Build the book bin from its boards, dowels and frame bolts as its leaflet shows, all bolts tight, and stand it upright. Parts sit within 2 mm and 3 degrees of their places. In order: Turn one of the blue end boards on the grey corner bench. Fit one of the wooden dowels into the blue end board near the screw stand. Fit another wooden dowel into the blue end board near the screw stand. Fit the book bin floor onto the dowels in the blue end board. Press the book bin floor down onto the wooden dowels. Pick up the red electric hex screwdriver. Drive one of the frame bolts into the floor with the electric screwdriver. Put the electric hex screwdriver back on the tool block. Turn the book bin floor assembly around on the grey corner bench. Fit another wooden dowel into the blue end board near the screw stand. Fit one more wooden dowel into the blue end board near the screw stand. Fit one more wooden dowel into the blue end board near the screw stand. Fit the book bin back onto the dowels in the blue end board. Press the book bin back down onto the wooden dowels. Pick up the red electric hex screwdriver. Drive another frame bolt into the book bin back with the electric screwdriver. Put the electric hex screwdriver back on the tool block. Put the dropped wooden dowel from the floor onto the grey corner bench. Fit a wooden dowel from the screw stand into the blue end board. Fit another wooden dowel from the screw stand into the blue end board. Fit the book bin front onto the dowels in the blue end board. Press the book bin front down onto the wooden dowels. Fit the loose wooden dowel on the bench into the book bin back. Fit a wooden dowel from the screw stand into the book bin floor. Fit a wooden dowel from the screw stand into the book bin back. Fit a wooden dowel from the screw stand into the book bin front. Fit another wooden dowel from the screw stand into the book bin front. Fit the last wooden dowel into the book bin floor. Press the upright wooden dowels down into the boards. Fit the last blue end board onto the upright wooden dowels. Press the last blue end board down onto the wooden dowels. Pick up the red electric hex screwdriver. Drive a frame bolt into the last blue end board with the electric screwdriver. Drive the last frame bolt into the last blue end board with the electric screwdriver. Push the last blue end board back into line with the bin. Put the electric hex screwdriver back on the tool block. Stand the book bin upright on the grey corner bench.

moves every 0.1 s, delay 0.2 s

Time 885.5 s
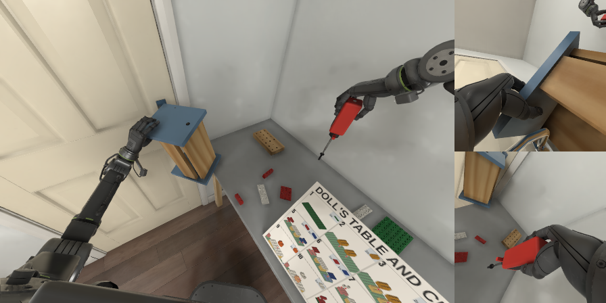C547 R590570353510599509445498584037t509519604i527565608m509572608r488559604l477556592e623543262 L433601373552504585476597510036t517476606i519427608m503428607r488430604l475423591e407612266

Li500510498m501512499r501512499l499497499
Li499514498m501512498
Li499515498m500513498r501507499
Lt500473484i499513498m500513497r502509497l501500500
Ll501501500
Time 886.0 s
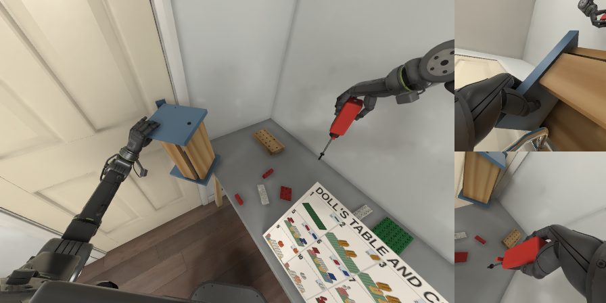C547 R590570352510599509445498584037t509519604i527565608m509572608r488559604l477556592e623543261 L433601373552505585476597510012t521464603i519437608m503442608r489447603l475423591e407612266

Lt500471483i500511498m501510496r501507498
Lm501509497
L501496498
L503495498499499501500
L507493499498499502500
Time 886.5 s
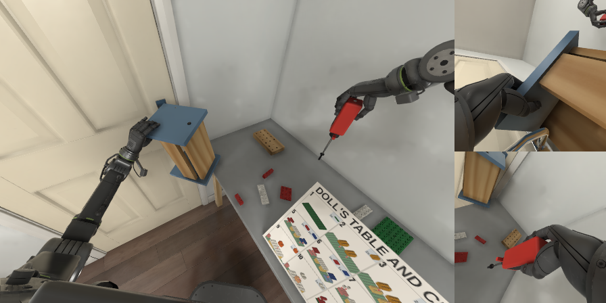C547 R590570352510599509445498584037t509519604i527565608m509572608r488559604l477556592e623543261 L433601373552504585476596510012t521465604i519439608m503444608r489450603l476425592e407612266

L510490501497498504500
L514488502497497505500
L517486502496497506500
L518485502496496507500
L519485502495496507500
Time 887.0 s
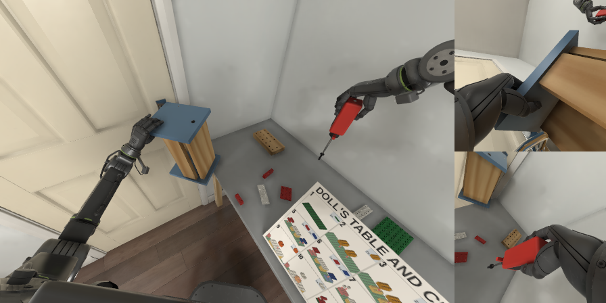C547 R590570353510599509445498584037t509519604i527565608m509572608r488559604l477556592e623543261 L437598374549510586470595506012t521466604i519439608m503444608r489450603l476425592e406611265

L518486498496494506500
L517488493497493504500
L516490488498492503500
L516490487499491502500
L517490489499492503500
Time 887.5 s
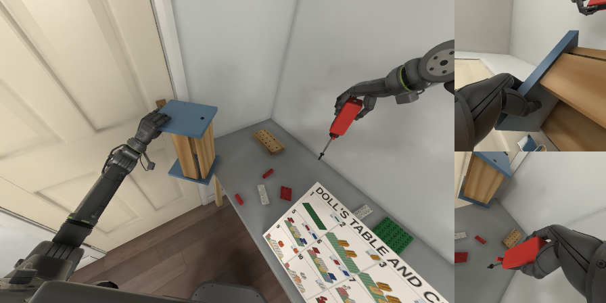C547 R590570352510599509445498584037t509519604i527565608m509572608r488559604l477556592e623543261 L444594375541519589461592498012t521466604i519439608m503445608r490450603l476425592e403610263

L518489492498493503500
L519488497497495504500
L520487500497496505500
L520486503497496505500
L520486504496497505500
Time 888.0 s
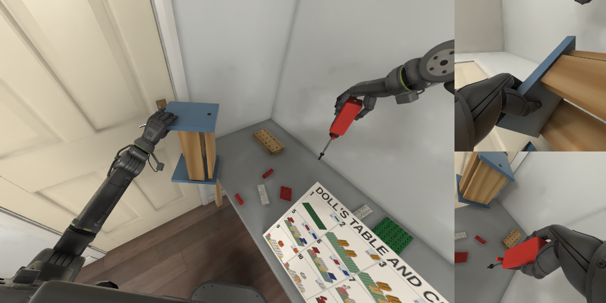C547 R590570353510599509445498584037t509519604i527565608m509572608r488559604l477556592e623543261 L452591372529524592456589490011t522466604i519439608m503446608r490452603l476424592e405613260

L519487504496497505500
L517488503497498505500
L513490502498498504500
L510491500498499503500
L506493499
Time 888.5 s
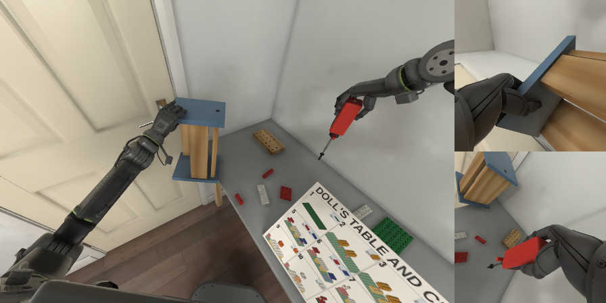C547 R590570353510599509445498584037t509519604i527565608m509572608r488559604l477556592e623543261 L460587375522531592450585484011t522466604i519439608m503446608r490452603l476424591e402608267

hold
hold
hold
L501496499500500500500
L503495501499500501500l499498499
L506493504498501502500
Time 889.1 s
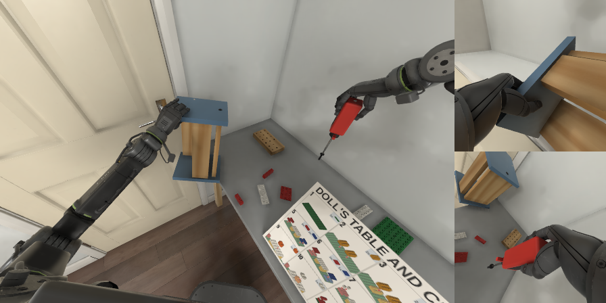C547 R590570352510599509445498584037t509519604i527565608m509572608r488559604l477556592e623543261 L462586375521533592448583482011t523466604i519439608m503446608r490452603l476424591e401605269

L509492506497501502500
L511491509497502503500l499497499
L513490511496502504500
L513490512496502505500
L513490512496502505500
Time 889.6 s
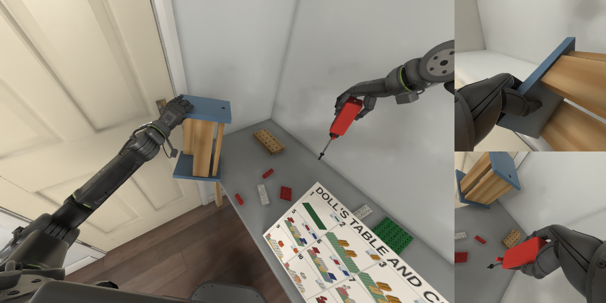C547 R590570352510599509445498584037t509519604i527565608m509572608r488559604l477556592e623543261 L465584379521537591444580480011t523466604i519439608m503446608r490452603l475424591e400601275

L514490511496502504500
L514490511495501504500
L515491511495501505500
L516491510496501505500
L516490509496502505500
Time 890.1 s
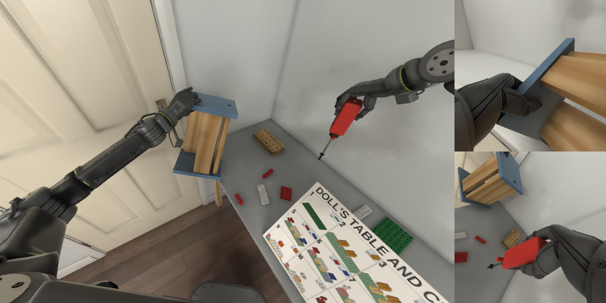C547 R590570352510599509445498584037t509519604i527565608m509572608r488559604l477556592e623543261 L472582385520544587438574476011t523466604i518439608m503446608r490452603l474422591e399590285

L515489508497502504500
L512487505498501502500
L509484500
L506484497
L504484495m501507498l501501500
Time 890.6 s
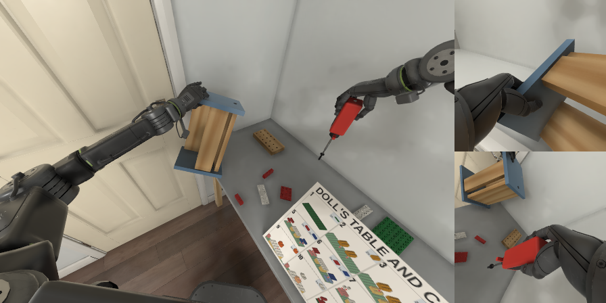C547 R590570352510599509445498584037t509519604i527565608m509572608r488559604l477556592e623543260 L478579390518550585432569474010t525466604i519440608m503447607r490453602l474422591e401580293

Lm501509497
Lm500509497
Li500507499m500509497l499497499
Lm500508497r500501500
Ll499497499
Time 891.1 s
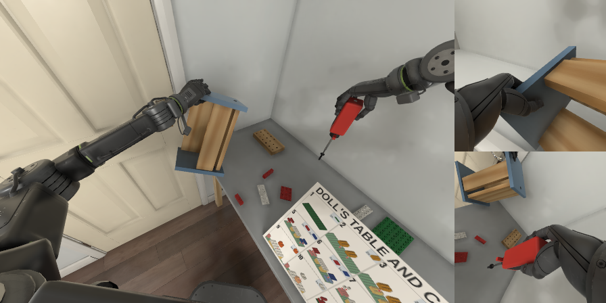C547 R590570352510599509445498584037t509519604i527565608m509572608r488559604l477556592e623543260 L479576390518550585432569474009t526467604i519442608m503449607r490455602l476425592e401578295

hold
hold
hold
hold
hold
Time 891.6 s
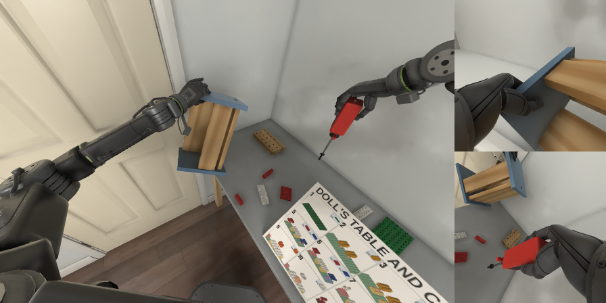C547 R590570352510599509445498584037t509519604i527565608m509572608r488559604l477556592e623543260 L479576390518550585432569474009t526467604i519442608m502450607r490455602l475422591e401578295

hold
hold
hold
hold
hold
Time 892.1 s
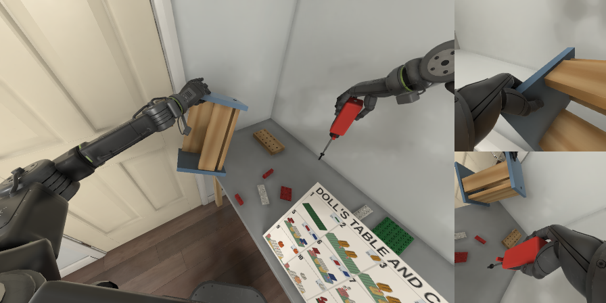C547 R590570352510599509445498584037t509519604i527565608m509572608r488559604l477556592e623543260 L479576390518550585432569474009t526467604i519442608m502450607r490455602l475422591e401578295

hold
hold
hold
hold
hold
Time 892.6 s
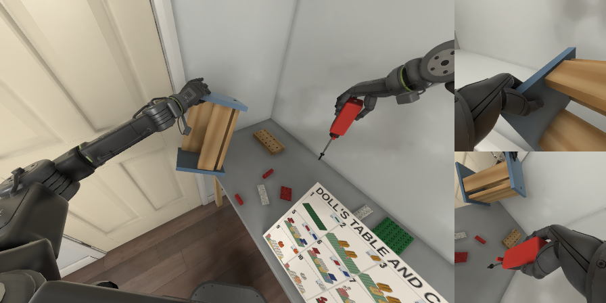C547 R590570352510599509445498584037t509519604i527565608m509572608r488559604l477556592e623543260 L479576390518550585432569474009t526467604i519442608m502450607r490455602l475422591e401578295

hold
hold
hold
hold
hold
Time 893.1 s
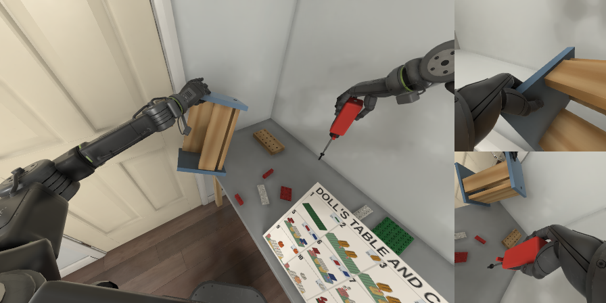C547 R590570352510599509445498584037t509519604i527565608m509572608r488559604l477556592e623543260 L479576390518550585432569474009t526467604i519442608m502450607r490455602l475422591e401578295

hold
hold
hold
hold
hold
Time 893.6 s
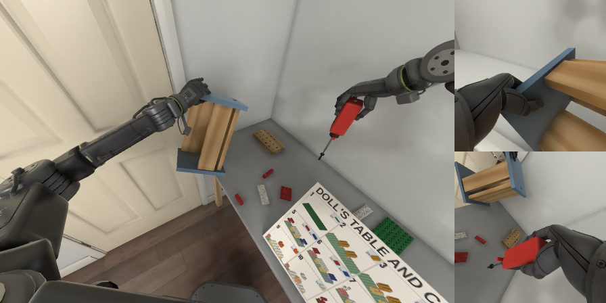C547 R590570352510599509445498584037t509519604i527565608m509572608r488559604l477556592e623543260 L479576390518550585432569474009t526467604i519442608m502450607r490455602l475422591e401578295

hold
hold
hold
hold
hold
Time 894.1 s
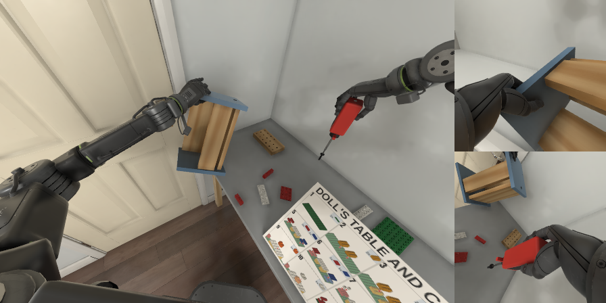C547 R590570352510599509445498584037t509519604i527565608m509572608r488559604l477556592e623543260 L479576390518550585432569474009t526467604i519442608m502450607r490455602l475422591e401578295

hold
hold
hold
hold
hold
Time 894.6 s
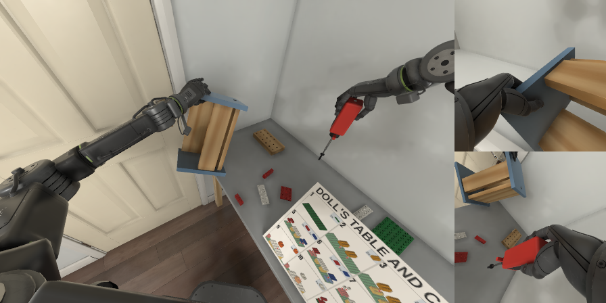C547 R590570352510599509445498584037t509519604i527565608m509572608r488559604l477556592e623543260 L479576390518550585432569474009t526467604i519442608m502450607r490455602l475422591e401578295

hold
hold
hold
hold
hold
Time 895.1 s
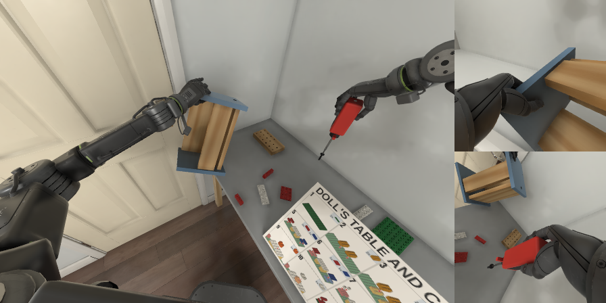C547 R590570352510599509445498584037t509519604i527565608m509572608r488559604l477556592e623543260 L479576390518550585432569474009t526467604i519442608m502450607r490455602l475422591e401578295

hold
hold
hold
L501495497
L504494499
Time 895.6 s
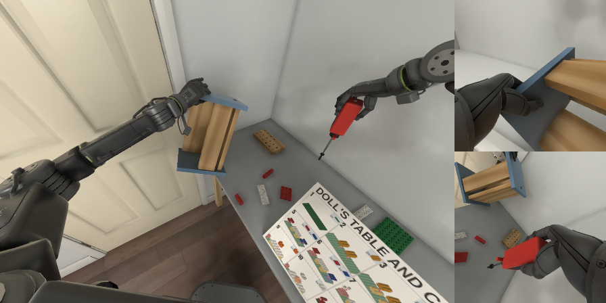C547 R590570352510599509445498584037t509519604i527565608m509572608r488559604l477556592e623543260 L479576390518550585432569474009t526467604i519442608m502450607r490455602l475422591e401578295

L508494501
L513494503500501500500
L518495506
L522495509
L526494511500501499500
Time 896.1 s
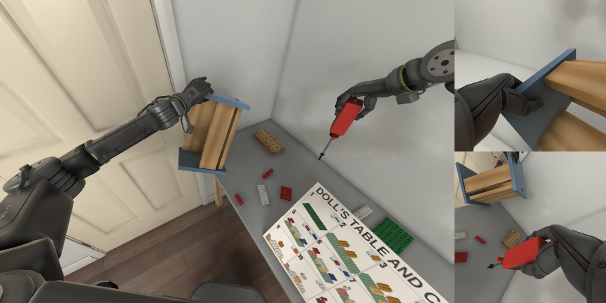C547 R590570352510599509445498584037t509519604i527565608m509572608r488559604l477556592e623543260 L483576392518550585432568474009t526467604i519442608m502450607r490455602l475422591e404578297

L529494513
L531494514500501499500
L532493515500501499500
L533493515500502499500
L534493515
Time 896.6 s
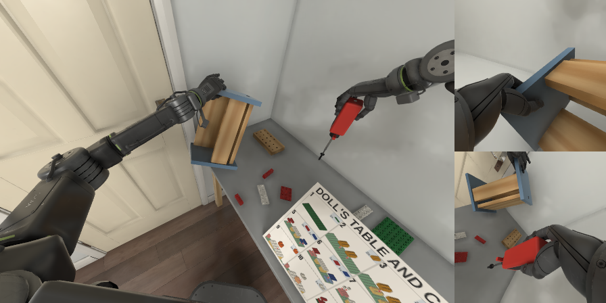C547 R590570352510599509445498584037t509519604i527565608m509572608r488559604l477556592e623543260 L494576399519550584432568475009t526467604i519442608m502450607r490455602l475422591e414578304

L533494514
L531493513500501499500
L528493512
L525493510500501500500
L521493508
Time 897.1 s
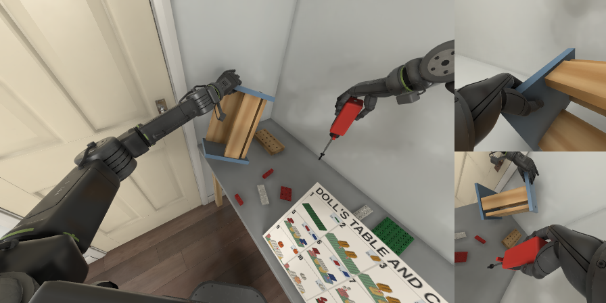C547 R589570352510599509445498584037t509519604i527565608m509572608r488559604l477556592e623543260 L509576408521550584431569476008t526467604i519442608m502450607r490455602l475422591e430576311

L516494506
L511494503500501499500
L506494500
L502494498
L500494496
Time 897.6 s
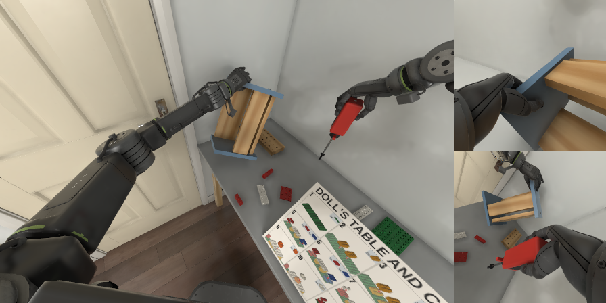C547 R589570352510599509445498584037t509519604i527565608m509572608r488559604l477556592e623543260 L517576413522550584431568477008t526467604i519442608m502450607r490455602l475422591e441573314

L498498494501500499500
L497501493
L496505492501500498500
L495506491501500498500
L490504486503500496500
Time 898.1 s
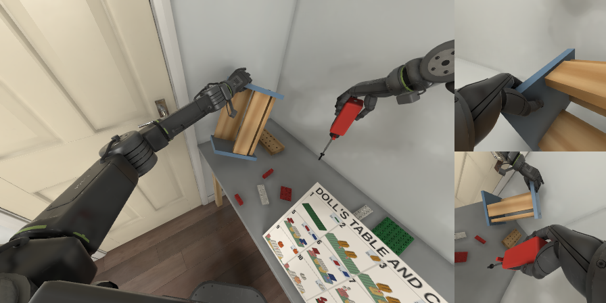C547 R589570352510599509445498584037t509519604i527565608m509572608r488559604l477556592e623543260 L518577413522549584431569478008t526467604i519442608m502450607r490455602l475422591e443574314

L485502481505501495500
L480503478506501494500
L479504479506501494500
L480504479506501494500
L480504479506500494500
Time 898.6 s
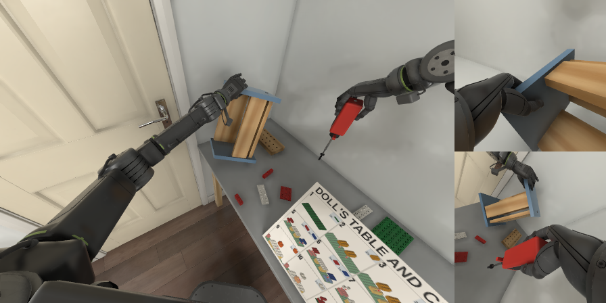C547 R589570352510599509445498584037t509519604i527565608m509572608r488559604l477556592e623543260 L513580407526543587435574483008t526467604i519442608m502450607r490455602l475422591e438584310

L481505478506501494500
L481506478506501494500
L482507478507501494500
L482508479506501494500
L484507480506501495500
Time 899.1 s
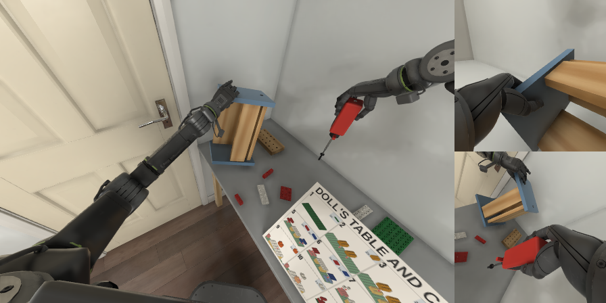C547 R589570352510599509445498584037t509519604i527565608m509572608r488559604l477556592e623543260 L506582400529534589440579490008t526466604i519442608m502450607r490455602l475422591e433598301

L486506483505500496500
L489504486504500496500
L492502489
L495500492502501498500
hold
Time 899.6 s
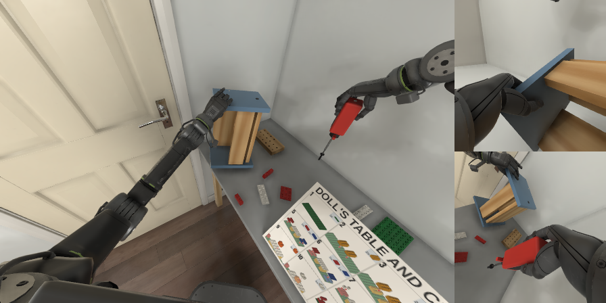C547 R590570352510599509445498584037t509519604i527565608m509572608r488559604l477556592e623543260 L500586393532523592446584498008t526466604i519442608m502450607r490455602l475422591e432608291

L498497497500500499500
hold
L499497497
hold
hold
hold
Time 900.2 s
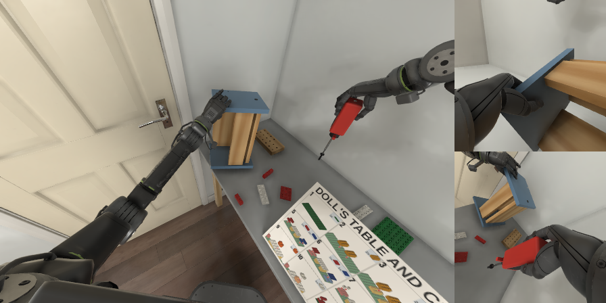C547 R590570352510599509445498584037t509519604i527565608m509572608r488559604l477556592e623543260 L499586392532522592446584499008t526466604i519442608m502450607r490455602l475422591e432610290

L496499494502500498500
L492502490503500498500
L489506486505500497500
L487508484505500496500
L486509483505500495500e509517480
